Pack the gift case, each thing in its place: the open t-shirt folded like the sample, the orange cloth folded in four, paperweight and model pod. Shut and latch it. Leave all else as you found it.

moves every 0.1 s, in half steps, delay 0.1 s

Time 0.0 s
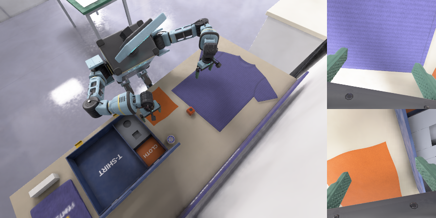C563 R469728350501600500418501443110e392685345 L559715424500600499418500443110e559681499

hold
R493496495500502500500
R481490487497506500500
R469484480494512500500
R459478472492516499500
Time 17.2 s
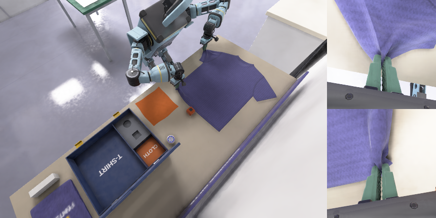C563 R514757426498600502427500432004e439700409 L580750522501600499427500432005e617690591

R509476489503500503500 L521452476
R511474488503500503500 L524450473499500498500
R512476487503498503500 L527452471
R514476485503500503500 L530452468499500498500
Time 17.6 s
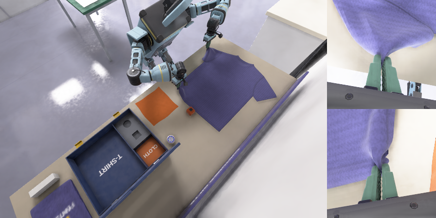C563 R517751423496600504427500432004e442698409 L586738516502600498427500432005e616686589

R517478483 L534454462497500497500
R517480483503500503500 L535458461
R515482481 L537462460
R517482480501500502500 L540466457499500498500e495480473
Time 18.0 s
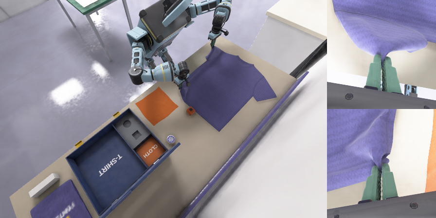C563 R520747420494600506427500432004e446696410 L593730509503600497427500432005e616683583

R520484480503500503500e523492501 L541470456497500497500
R520486480e524486503 L541472456
R520486477501500502500e521488503 L544476453497500497500
R520490477504500502500 L546484452
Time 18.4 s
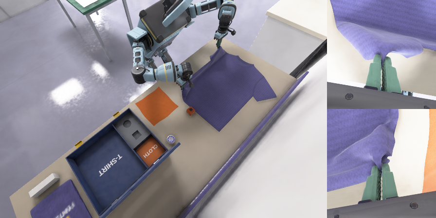C563 R525743415492599508427500432004e451694410 L603723498504600495427500432005e615679577

R520494477 L546488452
R520492477501500502500 L546488449497500497500
R520496477501500504500 L544494450
R521498479503500503500 L544500453497500497500
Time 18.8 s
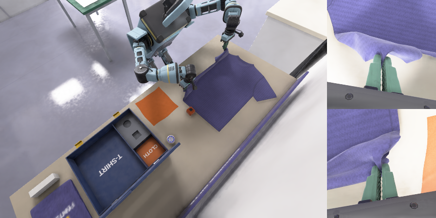C563 R529742410491599510427500432004e457694411 L612721488505600494427500432005e614679567

R521502479503500503500 L546506452
R520504477 L546508452497500497500e490498455
R518506479501500502500 L544514453
R518506479503500503500 L543516455497500497500
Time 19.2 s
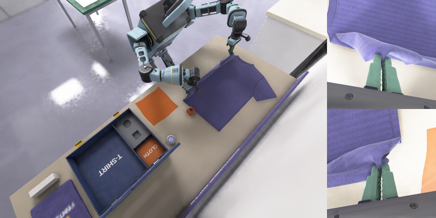C563 R533743405489599512427500432004e463695412 L623723477506600493427500432005e612680558

R520508480 L541522456
R518512481501500502500 L540526457497500497500
R515514481503500503500 L535530458
R515514481503500503500 L535534461497500497500
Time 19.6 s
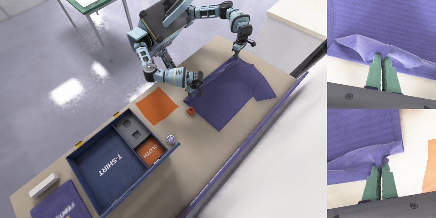C563 R537745401487598514427500432004e470696414 L631728469507599492427500432005e610684548

R515516484 L534538462
R515518484501500502500 L532542467497500497500
R514518485503500503500 L527542471
R511520488503500503500 L526544472497500497500
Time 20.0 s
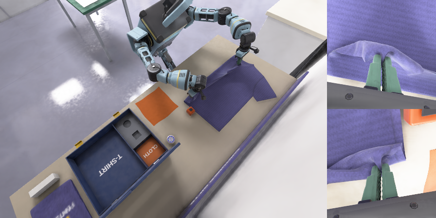C563 R540748398485598516427500432004e476698416 L638737461508599491427500431005e607690539

R509522489 L523546475
R508522491501500502500 L518546479
R508518493 L515542484499500498500e487518479
R506516495501500502500e516504510 L514538488497500497500e495516486
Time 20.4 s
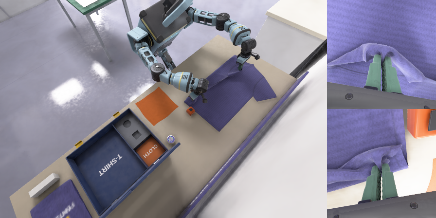C563 R542754396484597517427500432004e481701418 L642748456510599490427500432005e604695532

R503514495501500502500 L509532492e495516491
R505510496501500502500 L506528492
R500516497 L503530495
R503510497 L503518495499500498500
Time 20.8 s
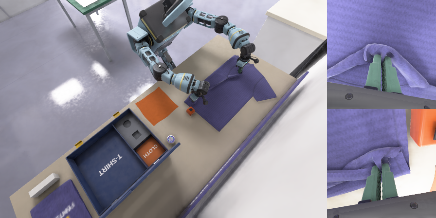C563 R543756395483597518427500432004e484702420 L643754455510599489427500432005e602699529

L502510499
hold
hold
R499500498
hold
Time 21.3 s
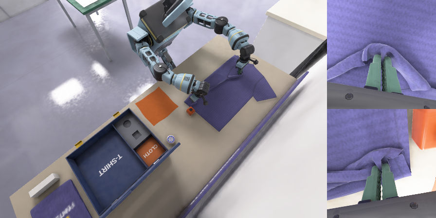C563 R543757395483597518427500432004e484702420 L644755455511599489427500431005e602700529

hold
hold
R495498504504500502500 L497498505503500503500
R492498509505500503500 L492498509505500506500
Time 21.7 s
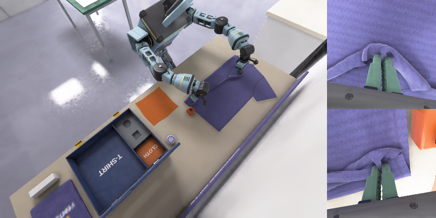C563 R543756395482596519427500432004e484702420 L643755455510599489427500431005e602700529

R489496512505500506500 L486496512507500508500
R486496515507500508500 L483496515509500508500
R486494518509498508500 L483496517511500509500
R485496516509498508500 L483498517511500509500
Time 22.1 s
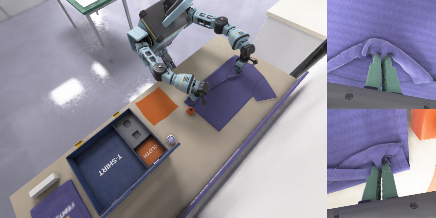C563 R540755399477594525427500432004e483703419 L640754459503600497427500431005e602699529

R485496516508500509500 L482498519511500509500
R485494516507500508500 L482496519509500508500
R485494516508500506500 L483496517509500508500
R485494516509500508500 L483496517511500509500
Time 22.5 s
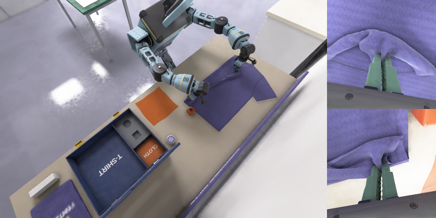C563 R537754402472591529427500432004e482703419 L636753462498600503427500431005e602699529

R488496513508500506500 L485498513508500509500
R491498511504500505500 L489498509505500506500
R495498507503500503500 L495498507
L497500503501500502500
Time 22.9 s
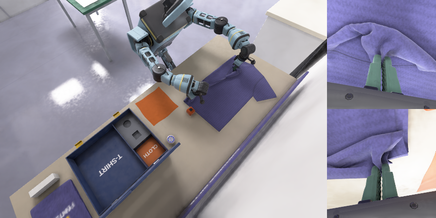C563 R535754404469589533427500432004e482703419 L634753464493600507427500431005e601699528

R500500500
hold
hold
R497498503e490492498 L494492505
R494496505e488486495 L488486513501500502500
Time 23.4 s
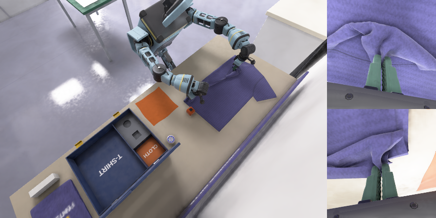C563 R535754404469589533427500432004e482703418 L634753464493599508427500431005e602699529

R491494508e483486493 L482478521503500503500
R489492512e479484492 L477474525505500503500
R488492513e478486490 L473470529505500503500e516474534
R485490513e474484491 L471466531505500506500
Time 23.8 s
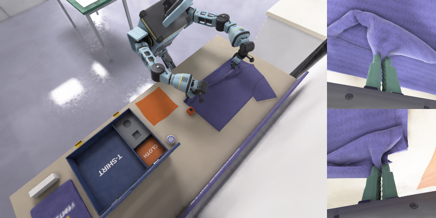C563 R532752406469589533427500432004e478700417 L629748469491599510427501431005e606695536

R486490515e475484493 L470466532505500506500
R486492515e478488493 L470466532505500506500
R488492513e479488494 L470464532504500505500
R485490513 L471466534504500505500
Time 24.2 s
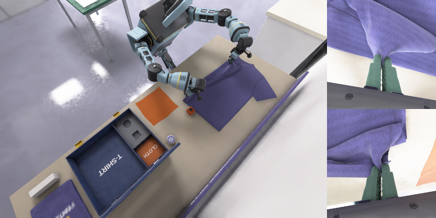C563 R529750409469589533427500432004e473697415 L623740476488598514427500432005e610690544

R486490515 L471466531505500506500
R486492515 L470466532505500506500
R488490513 L471466531505500506500
R485490513 L470466532507500505500
